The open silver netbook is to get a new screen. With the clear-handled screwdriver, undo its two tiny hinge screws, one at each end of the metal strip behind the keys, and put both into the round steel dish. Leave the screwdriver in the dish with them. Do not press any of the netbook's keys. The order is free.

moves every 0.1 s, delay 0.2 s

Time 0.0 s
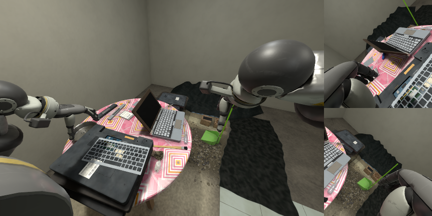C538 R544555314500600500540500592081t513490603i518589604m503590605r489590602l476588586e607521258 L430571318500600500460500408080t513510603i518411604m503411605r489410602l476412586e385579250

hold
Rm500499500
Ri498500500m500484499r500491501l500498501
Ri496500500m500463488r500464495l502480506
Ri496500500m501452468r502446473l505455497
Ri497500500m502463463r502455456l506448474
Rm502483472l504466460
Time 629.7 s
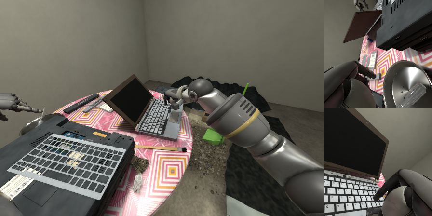C538 R506573354483596524446471579007t513525605i513553606m506537562r492534555l482533550e574560268 L368566327482591536411500455061t513511603i513411604m505463562r492466555l482467550e368539229

L530473511484502493500t500487493i500509498
R500500500 L532473509484502493500t500488488i500510493
L536475507484502493500t500489488i500510489
L541477504485503493500t500489493i500510489
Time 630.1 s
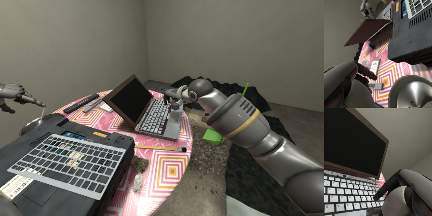C538 R506573354483596524446471579007t513525605i513553606m506537562r492534555l482533550e574560268 L378556331491598518410500457044t513498600i513420604m505463562r492466555l482467550e367532243

L543481501490507495500t500489497i500510493
L544484498495512498500t501490499i501510497e504493519
Re502497500 L546487495498516500500t501490499i501510499e504493517
L548489493500517500500t501492500i501510500
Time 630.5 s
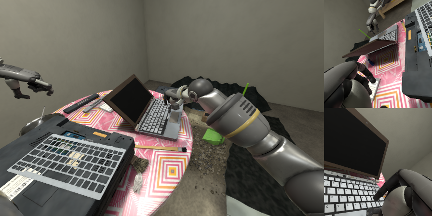C538 R506573354483596524446471579007t513525605i513553606m506537562r492534555l482533550e574561268 L396547331500600501406500465024t513485591i513433592m505463562r492466555l482467550e369529254

L548488492500516499500i501510500
L549491492500515499500i501505500
L550493493500515500500t500498500i500503500
L549493493500515500500t500503499i501503499
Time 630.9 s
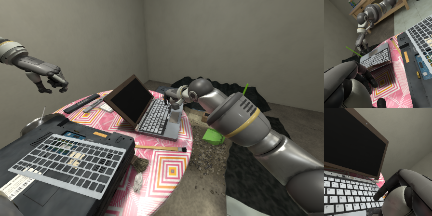C538 R506573354483596524446471579007t513525605i513553606m506537562r492534555l482533550e575560268 L418542329500600500401500490009t514476591i514445592m505463562r492466555l482467550e371527263

L549495495500516499500i500502500
L549497497499517499500t500501500
L544498498499517500500
L537500500499517501500t500497499i500503498m500500499r500500499l500500499
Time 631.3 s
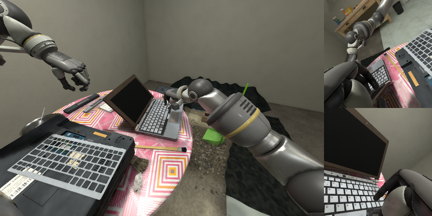C538 R506573354483596524446471579007t513525605i513553606m506537562r492534555l482533550e575560268 L440539326500600500401500514009t514477590i515448592m505463562r492466555l482467550e376524277

L531502501498518502500t500499500i500501500m499500500r500499500l501500500e523495531
L528502503497518502500r500499500e524497531
L527503504497517502500t500497499i500502499
L525504504498517502500t500499500i500499500m500500501r500501500
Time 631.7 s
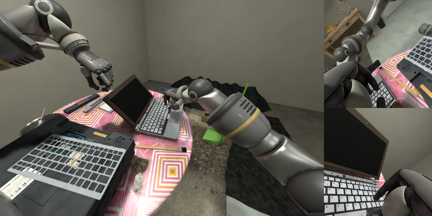C538 R506573354483596524446471579007t513525605i513553606m506537562r492534555l482533550e575560268 L456539326497600497409498540006t514475590i515449591m505464562r492466555l482467550e386521291

L524506505498517502500t500498500r500501500
L523506507497517502500
L521506507497517502500
L520508507498517502500
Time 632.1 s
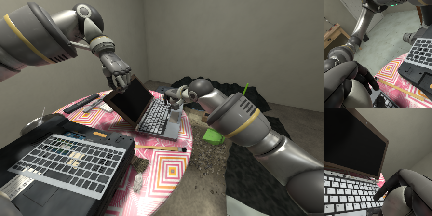C538 R506573354483596524446471579007t513525605i513553606m506537562r492534555l482533550e575560268 L467541328493600495422498563005t514474590i515448591m505464563r492467556l483467550e398520303

L518509508498517502500
L517509508498517502500
L515509507498517502500
L514510506498518502500
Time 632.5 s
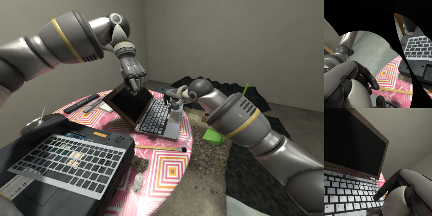C538 R506573354483596524446471579007t513525605i513553606m506537562r492534555l482533550e575560268 L475545332488599493442499581005t514473590i515448591m505464563r492467556l483467550e411519311

L513512507498518502500
L512514508499517502500e527495510
L511517509500517501500e525492508
L509519510500518500500e523494506
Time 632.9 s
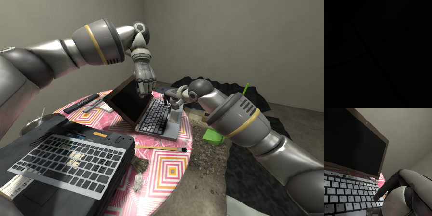C538 R506573354483596524446471579007t513525605i513553606m506537562r492534555l482533550e575560268 L481550335484598494466500594005t514473590i515448591m505464563r492467556l483467550e423519317

L504522510500518500500e518497504
L500523509500517500500e516498504
L499523509500517500500e513498502
L498522508501518500500e512498502
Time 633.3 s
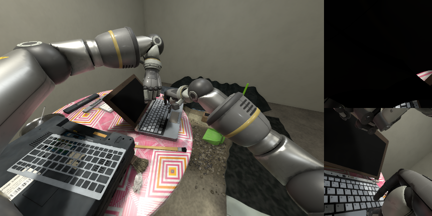C538 R506573354483596524446471579007t513525605i513553606m506537562r492534555l482533550e575560268 L484559340482598498492501600005t514473590i515448591m505464563r492467556l483467550e432517319

L497522507501518500500e511498502
L496521506500516500500e509502502
L498513504500509500500
hold
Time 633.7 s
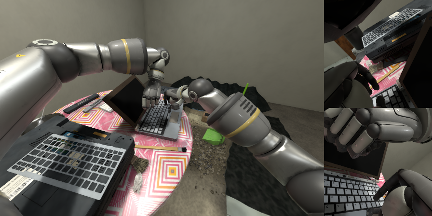C538 R506573354483596524446471579007t513525605i513553606m506537562r492534555l482533550e575560268 L483569343482598503519500598005t514473590i515448591m505464563r492467556l483467550e437517320

hold
hold
L495518503
L491533506
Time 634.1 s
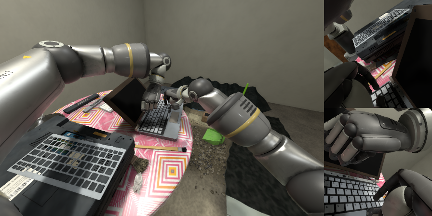C538 R506573354483596524446471579007t513525605i513553606m506537562r492534555l482533550e575560268 L482571344482598504524500597005t514473590i515448591m505464563r492467556l483467550e437517320

L491533505
L494523503
L496512500
hold
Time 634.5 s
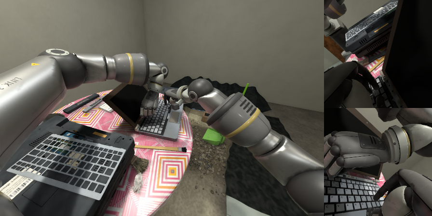C538 R506573354483596524446471579007t513525605i513553606m506537562r492534555l482533550e575560268 L479583345482598504524501597005t514473590i515448591m505464563r492467556l483467550e437523320

hold
hold
L499505502
L497510503501501499500
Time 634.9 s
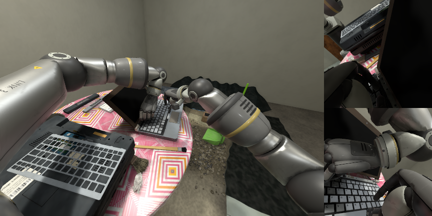C538 R506573354483596524446471579007t513525605i513553606m506537562r492534555l482533550e575560268 L479585346482598504524500597005t514473590i515448591m505464563r492467556l483467550e436523320

L498511502
L499507500500500500500
L500504500
hold
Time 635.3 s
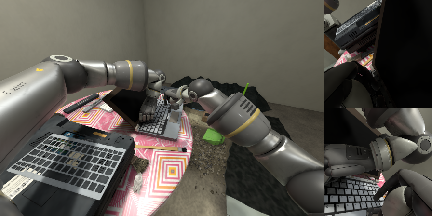C538 R506573354483596524446471579007t513525605i513553606m506537562r492534555l482533550e575560268 L478589346483598505525500597005t514473590i515448591m505464563r492467556l483467550e436525320

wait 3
L500501501
L500502501
L500503500
L500503500
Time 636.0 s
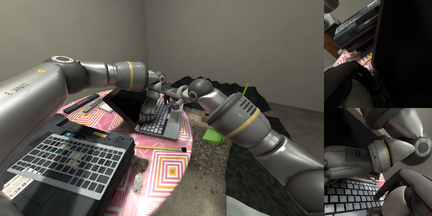C538 R506573354483596524446471579007t513525605i513553606m506537562r492534555l482533550e575560268 L478589347483598505525500597005t514473590i515448591m505464563r492467556l483467550e437525321

L500503500
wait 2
Lt500498501i500503501
L500502500t500497501i500504501
hold
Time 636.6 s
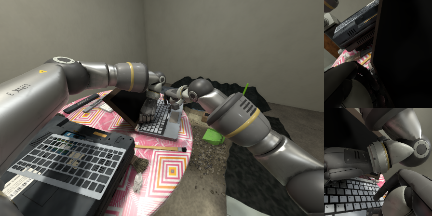C538 R506573354483596524446471579007t513525605i513553606m506537562r492534555l482533550e575560268 L478590347483598505525500597004t515473590i515448591m505464563r492467556l483467550e437526321

L500502500t500497500i500504500
Lt500497500i501504500
L500501500t500497500i501504500
Lt500497500i501504500
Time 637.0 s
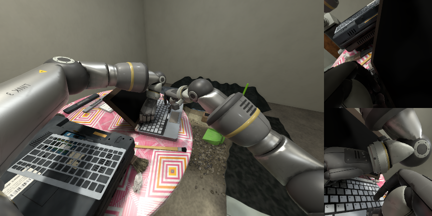C538 R506573354483596524446471579007t513525605i513553606m506537562r492534555l482533550e575560268 L478590347483598505525500597000t515469590i516453591m505464563r492467556l483467550e437525321

Lt500501500i499500500
L499502501t500499499i500502499m500500499r500500499
Lt500497498i500503498m500500497r500500497l500500498
hold
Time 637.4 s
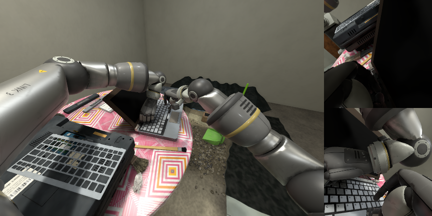C538 R506573354483596524446471579007t513525605i513553606m506537562r492534555l482533550e575560268 L478590347483598505525500597000t515468590i516454591m505464563r492467555l483467550e437525321

L500501500m500500497l500500498
Lm500500497r500500498l500500498
L500502500r500500498
Lm500500497r500500498l501500498
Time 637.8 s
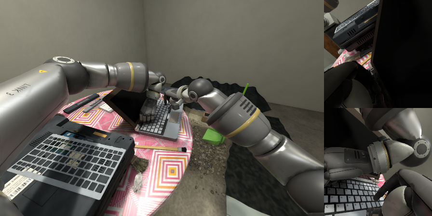C538 R506573354483596524446471579007t513525605i513553606m506537562r492534555l482533550e575560268 L478590347483598505525500597000t515468590i516455591m505463558r492467552l482467547e437525321

hold
L500501500m500500497r500499498l500499498
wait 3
L500498500m500499500r500499499l500499499
L500496500
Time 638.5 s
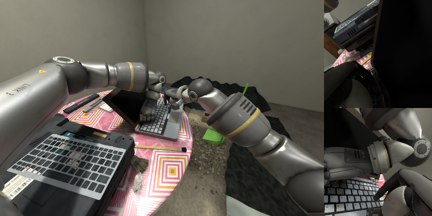C538 R506573354483596524446471579007t513525605i513553606m506537562r492534555l482533550e575560268 L478590347483598505525500597000t515468590i516455591m505463554r492466549l482466545e437525321

L500494500
L501491500
L502489500
L503488499
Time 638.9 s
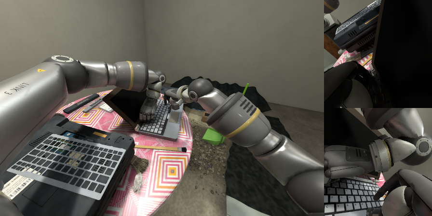C538 R506573354483596524446471579007t513525605i513553606m506537562r492534555l482533550e575560268 L478588347483598505525500597000t515468590i516455591m505463554r492465549l482465544e436524320

L502492499
hold
hold
hold
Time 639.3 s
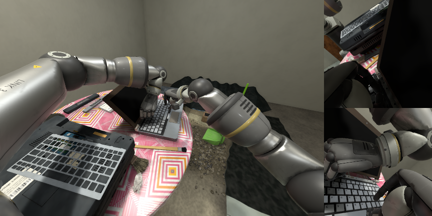C538 R506573354483596524446471579007t513525605i513553606m506537562r492534555l482533550e575560268 L479584346483598505525500597000t515468590i516455591m505463554r492465549l482465544e436522320

hold
L507479497
L513460494500498500500
L511459492500494500500
L506469492499489500500
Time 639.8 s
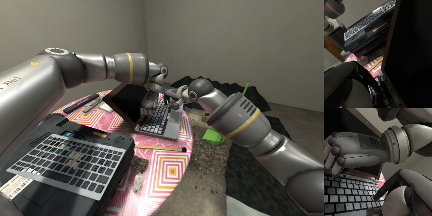C538 R506573354483596524446471579007t513525605i513553606m506537562r492534555l482533550e575560268 L482575345483598505524499597000t515468590i516455591m505463554r492465549l482465544e437518320

L504475493499485500500
L504476492500483500500
L503476491500482500500
L501476491500482500500
